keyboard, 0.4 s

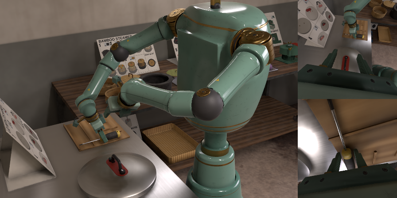R -250 890 1534, 30 94 14, -41 -1 91, 40. L -152 624 1255, -41 70 59, 88 15 44, 61. Base. Camera 913, -1 41 91, 100 3 0

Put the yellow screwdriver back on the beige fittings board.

R> a6 r18 s3 x2
